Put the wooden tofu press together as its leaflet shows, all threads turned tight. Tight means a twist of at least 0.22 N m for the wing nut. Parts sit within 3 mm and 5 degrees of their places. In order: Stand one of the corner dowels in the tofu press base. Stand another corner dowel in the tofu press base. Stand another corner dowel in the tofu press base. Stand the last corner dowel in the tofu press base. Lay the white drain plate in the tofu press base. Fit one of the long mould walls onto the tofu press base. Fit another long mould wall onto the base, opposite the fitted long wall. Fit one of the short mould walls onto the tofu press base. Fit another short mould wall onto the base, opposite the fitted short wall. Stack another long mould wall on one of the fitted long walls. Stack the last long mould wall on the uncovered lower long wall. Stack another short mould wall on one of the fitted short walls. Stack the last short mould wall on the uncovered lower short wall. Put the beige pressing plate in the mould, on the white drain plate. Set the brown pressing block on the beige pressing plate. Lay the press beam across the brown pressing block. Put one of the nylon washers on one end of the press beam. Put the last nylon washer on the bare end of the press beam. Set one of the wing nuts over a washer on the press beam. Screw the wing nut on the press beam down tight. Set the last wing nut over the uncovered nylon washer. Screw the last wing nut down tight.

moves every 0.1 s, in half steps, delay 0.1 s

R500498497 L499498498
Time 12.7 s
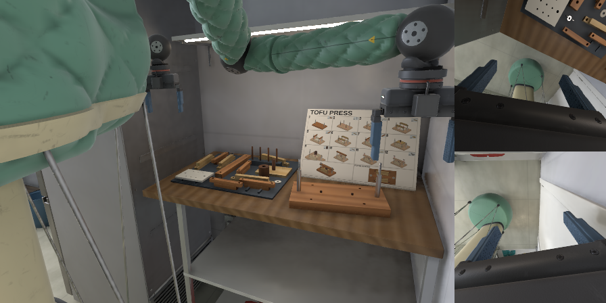C516 R587544383500600500597500475110e511487480 L445534513500600500597500475110e327517488

L488508484e482486503
L468522461e450464503
R498498497 L449536443e425452497
L437544434e420472478
L434548430e428496459
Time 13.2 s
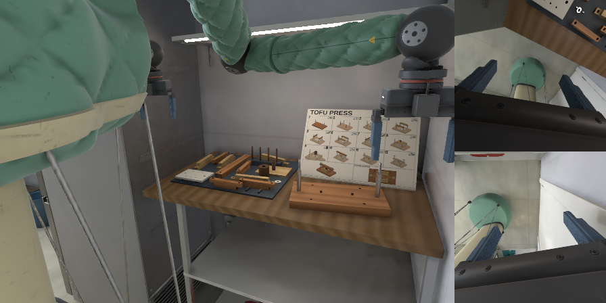C516 R587544383500600500597500475110e511487480 L437540505500600500597500475110e317511487

L433552425
L438548429
L438550429
L438550429
L436552426
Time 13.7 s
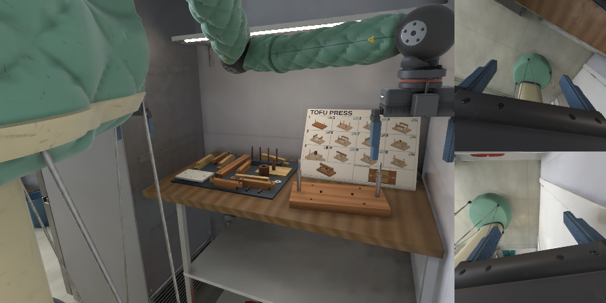C516 R587543383500600500597500475110e511487480 L420554486500600500597500475110e298511474

L437550427
L438548429
L436550426e440480448
L437550427e441474449
L442546434e448484442
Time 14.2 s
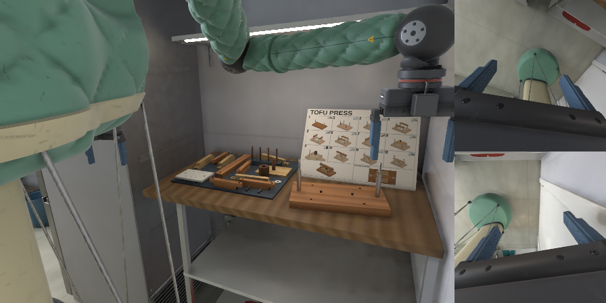C516 R587543383500600500597500475110e511487480 L401569466500600500597500475110e276506455

L448542439e456490443
L463528455
L485510481
hold
hold
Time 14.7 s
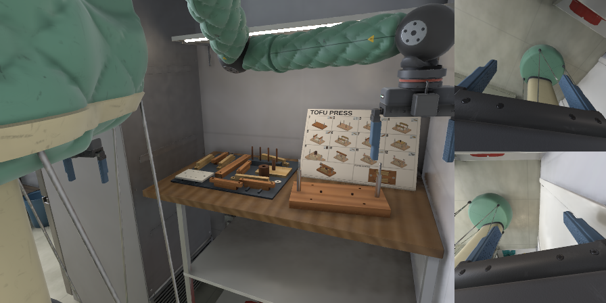C516 R587543383500600500597500475110e510487480 L393576457500600500597500475110e269504446

hold
hold
L501496494
L502494493
hold
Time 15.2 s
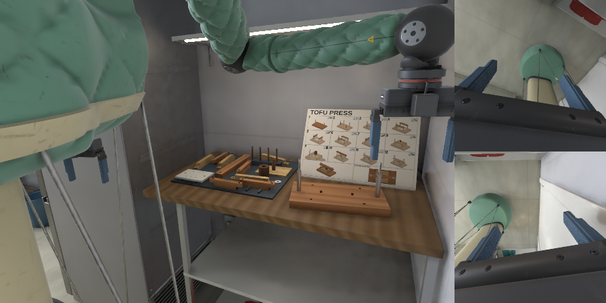C516 R587543383500600500597500475110e510487480 L393575457500600500597500475110e269504446

hold
L500498497
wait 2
B502504500
B507512500
B512522500
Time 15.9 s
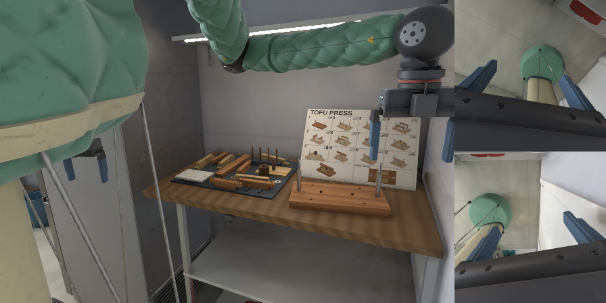C516 R586544383500600500597500475110e510487481 L393575457500600500597500475110e269504446

B516530500
B520537500
B524544500
B526549500
B527551500
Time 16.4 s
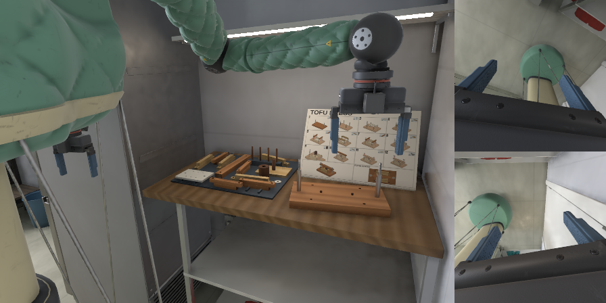C516 R570544399500600500597500475110e495487494 L377575472500600500597500475110e255504460

B528552500
B527551500
B525547500
B522541500
B519536500
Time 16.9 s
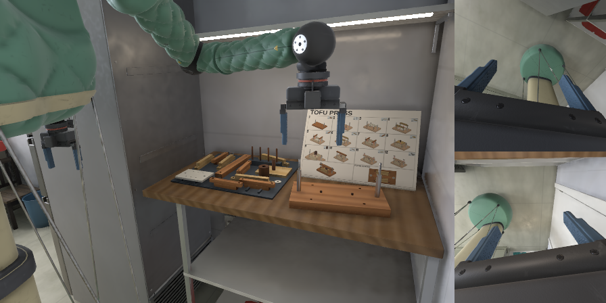C516 R548543418500600500597500475110e474487513 L355575492500600500597500475110e233504480

B515528500
B510518500
B505508500
hold
hold
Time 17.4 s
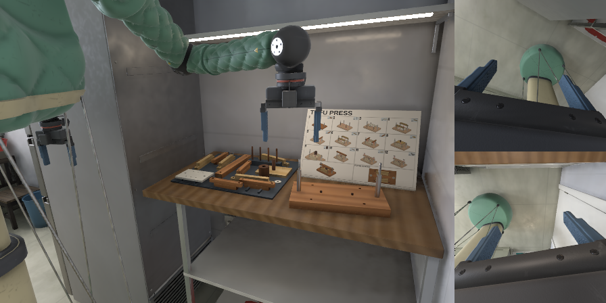C516 R540543426500600500597500475110e465488523 L347575500500600500597500475110e223505490

hold
hold
hold
hold
R505498496
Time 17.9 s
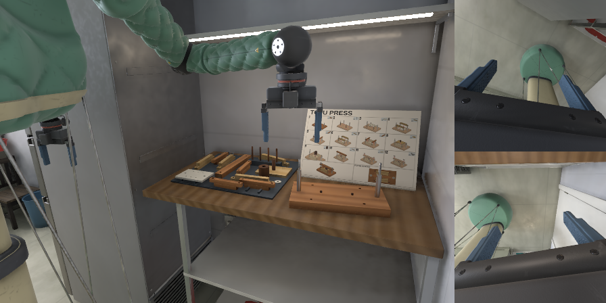C516 R540543426500600500597500475110e464487523 L347575500500600500597500475110e223504489

R511498491500500500500 L505496496
R516496488499500498500e496506498
R519492488498500497500e492512496 L504496495
R523486487499500496500e495516496
R527482487498500494500e501516494
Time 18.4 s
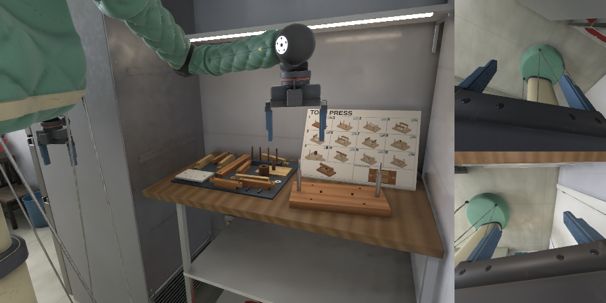C516 R543542424502600499597498475110e465489522 L347575500500600500597500475110e223504490

R531480484495500494500e501518492
R535478483495500494500e504522489
R541474481497498492500e509526486
R547472479496498491500e512530483
R549468478493498490500e511534481
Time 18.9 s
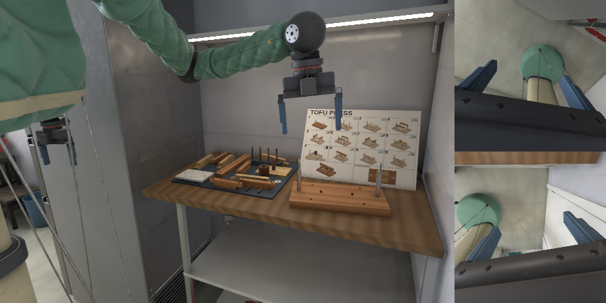C516 R553535420509599494597490476110e471497518 L347575500500600500597500475110e223504489

R550462477493498490500e513536480
R555456476491498489500e516540475
R557452479490498487500e517542469
R558450481490496487500e518546468
R558446481490496487500e520546467
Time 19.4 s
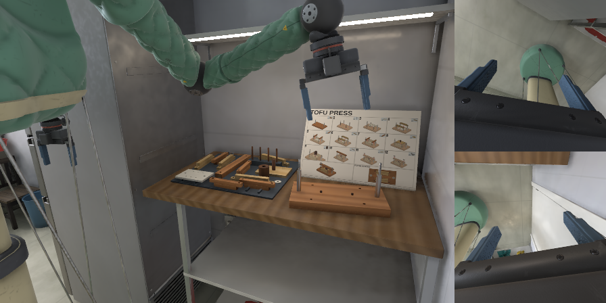C516 R566525416518598487596480479110e476505512 L347575500500600500597500475110e223504489

R558440483487494487500e521548461
R559436488487494487500e521550459
R560434492486492485500e522554453
R558430496483492485500e524554449
R554430504482490486500e524552446
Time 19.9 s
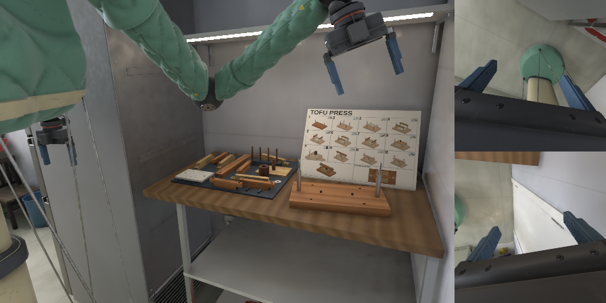C516 R581509413530593477593466487110e485518501 L347575500500600500597500475110e223504489

R551426511482490486500e525552441
R546426518480488487500e527552437
R544426524479488489500e527552434
R540432532479488489500e528550431
R536432543477486487500e526548425
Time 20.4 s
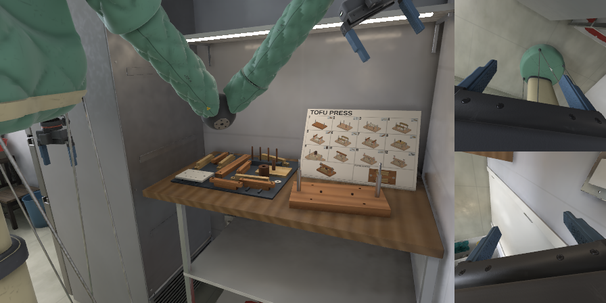C516 R595487420544581462589455506110e496534480 L347575500500600500597500475110e223504489

R529442551476484488500e524546423
R522446559473484491500e528546418
R517454565473484491500e528542415
R515458572473482488500e530536411
R518460579477480483500e537530406
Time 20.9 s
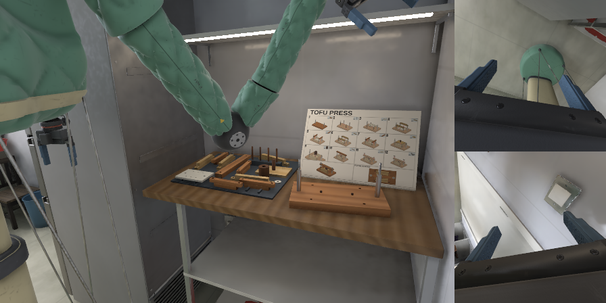C516 R600475435556568452583451527110e502543463 L347575500500600500597500475110e223504489

R521462587483476478500e547522401
R519462597488470474500e555512395
R511472600491466474500e556506392
R499490594491464479500e550502391
R484510575492466486500e538502398
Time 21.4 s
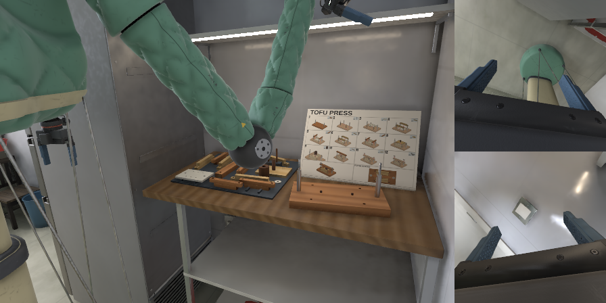C516 R603467462581545462559442556110e518548429 L347575500500600500597500475110e223504489

R469522554490470493500e528502405
R458530540488470497500e521502406
R458536527490472500500e516500409
R462542519493476500500e515496411
R474546509500482503500e517490414
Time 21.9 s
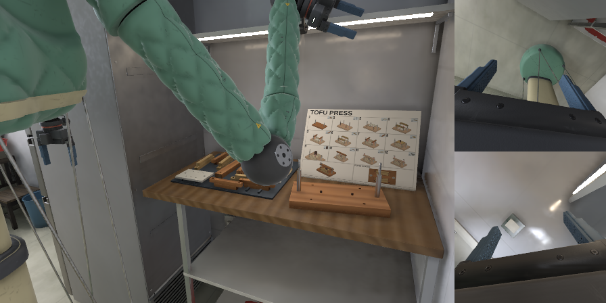C516 R595475473589539478542446573110e522549408 L347575500500600500597500475110e223504489

R491548502510486503500e518486415
R507544492520492503500e520482417
R517542487526496505500e519476420
R521538484532498506500e519472423
R519536483533500507500e520468424
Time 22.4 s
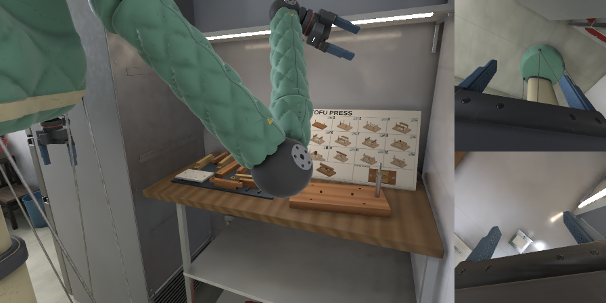C516 R596489472590544492538435566110e528543379 L347575500500600500597500475110e223504490

R516536485532502509500e521466429
R515532486533504510500e522462433
R512532486533504513500e520460434
R507530487531504514500e521458439
R503528488531506514500e521458441
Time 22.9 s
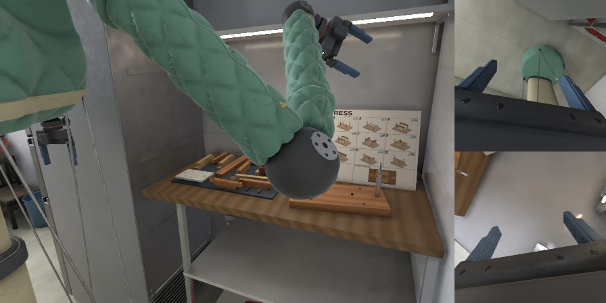C516 R600498469585552503545423545110e531536364 L347575500500600500597500475110e223504490

R501526489528508514500e521458449
R500522490529508515500e521454451
R496522491528508517500e519456455
R494520492525508516500e520454460
R492520493523510517500e520454464
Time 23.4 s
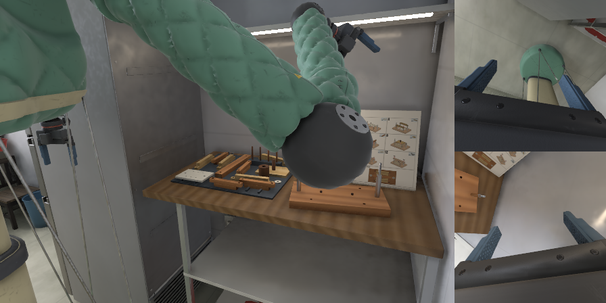C516 R601505466578561512558421521110e536525348 L348575500500600500597500475110e223504490

R490516493523510517500e519456468
R490516493521510517500e518458471
R488514494521510517500e518456474
R488512497519510518500e517458479
R485512497518510517500e515462483
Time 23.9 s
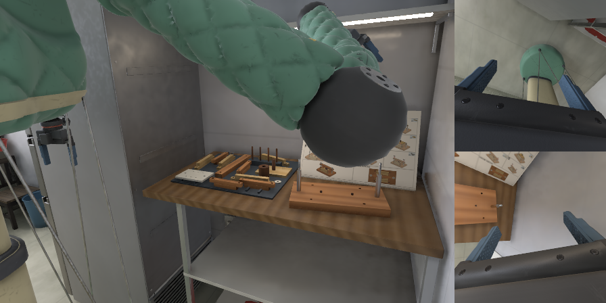C516 R599511465569570517571430500110e539513339 L348575500500600500597500475110e223504490

R486510495515512516500e518462484
R488508497514512515500e517464487
R486508498514510515500e514466489
R486508498513510513500e513470490
R486506498510510513500e514472492
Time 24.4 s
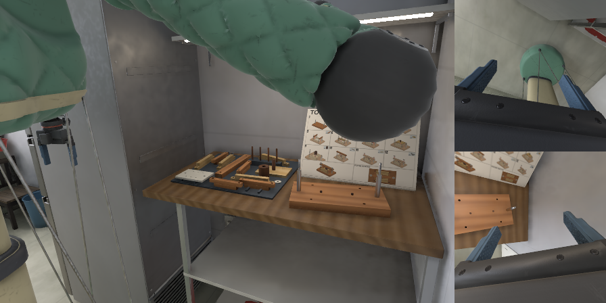C516 R596514465561577521579441483110e542504334 L348575500500600500597500475110e223504490

R488504497509508511500e512474493
R489502499509508511500e511476494
R489504499507506510500e510478497
R489502499506506508500e510482500
R490502497505506506500e508486501
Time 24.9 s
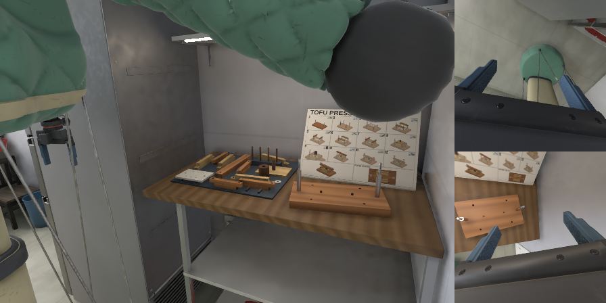C516 R593516465554581522583452472110e544498331 L348575500500600500597500475110e223504490

R493498498504504505500e508486501
R494498499502502503500e508488504
Re507492502
hold
hold
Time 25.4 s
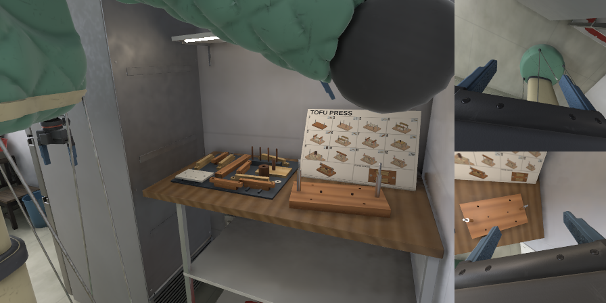C516 R593517465553582523584455470110e545496330 L348575500500600500597500475110e223504490

hold
hold
R496496498
R493492498
hold
R495494496
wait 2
